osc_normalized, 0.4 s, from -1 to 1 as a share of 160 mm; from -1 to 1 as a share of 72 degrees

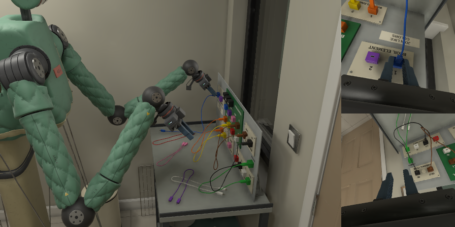R 683 -299 335, 66 -14 -74, 21 98 0, 24. L 911 292 257, 65 1 -76, 0 100 0, 20. Base. Camera 501 -1434 983, 8 90 -44, 99 -10 -2

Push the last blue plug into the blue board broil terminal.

[0.003, 0.000, -0.001, 0.000, 0.000, 0.000, 0.56, -0.015, 0.000, 0.000, -0.004, 0.082, 0.000, 0.63, 0.000, 0.000, 0.000]
